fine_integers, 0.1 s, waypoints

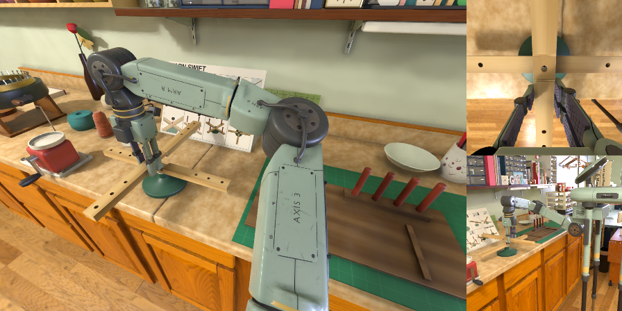R 527 402 104, 0 0 -100, 1 -100 0, 31. Base. Camera 236 33 446, 74 30 -61, 38 -93 0
52738,40150,10416,31396,100,14,3075,0,0,0

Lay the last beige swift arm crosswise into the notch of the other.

52684,40113,10169,31423,62,-39,2125,-20,-5,4
